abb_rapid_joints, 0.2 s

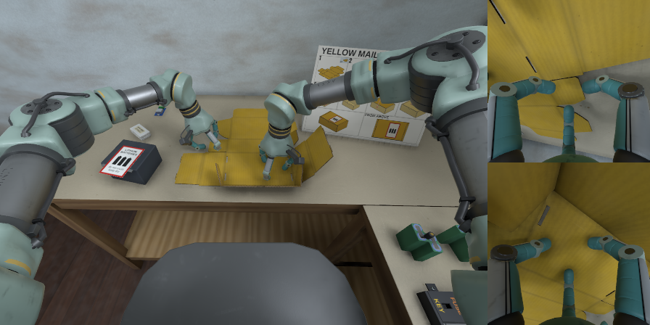R joints 106 17 -127 89 -91 69 130, 528 -93 14, 0 1 -100, -6 100 1, 65, tips 0 -39 143, 35 21 143, -36 21 143. L joints 87 24 -96 65 -102 82 115, 629 114 21, 5 -29 -96, -17 94 -29, 44, tips 0 30 133, 26 -15 132, -26 -15 132. Torso joints 283. Base. Head 0 48. Camera 103 1 516, 67 0 -75, 0 -100 0
T_ROB_R: MoveAbsJ [105.8,16.7,-127.0,89.5,-90.8,69.0,130.4], vmax, fine, tool0;
T_ROB_R: g_MoveTo 64.7;
T_ROB_R: Set_thumb [0.0,-38.6,143.2];
T_ROB_R: Set_index [35.2,20.6,143.4];
T_ROB_R: Set_middle [-36.0,21.0,143.1];
T_ROB_L: MoveAbsJ [87.1,24.0,-96.1,64.8,-101.5,81.9,114.8], vmax, fine, tool0;
T_ROB_L: g_MoveTo 44.0;
T_ROB_L: Set_thumb [0.0,30.2,132.9];
T_ROB_L: Set_index [26.0,-15.1,132.5];
T_ROB_L: Set_middle [-25.8,-14.9,132.3];
Set_torso [282.8];
Set_base [0.0,0.0,0.0];
Set_head [0.1,48.1];

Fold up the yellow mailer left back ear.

T_ROB_R: MoveAbsJ [105.3,17.0,-127.7,89.0,-91.5,68.6,126.6], vmax, fine, tool0;
T_ROB_R: g_MoveTo 62.4;
T_ROB_R: Set_thumb [0.0,-38.2,143.3];
T_ROB_R: Set_index [31.5,17.4,143.9];
T_ROB_R: Set_middle [-37.5,21.5,143.9];
T_ROB_L: MoveAbsJ [86.4,24.1,-96.2,64.8,-101.7,81.2,115.0], vmax, fine, tool0;
T_ROB_L: g_MoveTo 44.3;
T_ROB_L: Set_thumb [0.0,29.6,132.8];
T_ROB_L: Set_index [26.2,-15.4,132.2];
T_ROB_L: Set_middle [-26.0,-14.8,132.2];
Set_base [0.0,0.1,0.0];
Set_head [-0.1,48.0];
